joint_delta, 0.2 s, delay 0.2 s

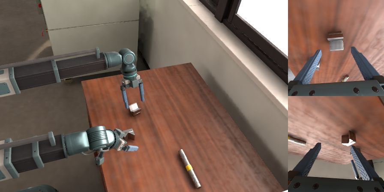R joints 0 51 51 23 -59 -39, 677 -89 961, 51 33 -79, -54 84 0, 80. L joints 4 135 178 20 -86 -80, 784 145 925, 9 -33 -94, 96 26 0, 80. Torso joints 660. Camera 512 -632 1816, 26 65 -72, 95 -32 6

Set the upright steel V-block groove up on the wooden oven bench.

R501500500500500499500 L501500500503500499500 T496
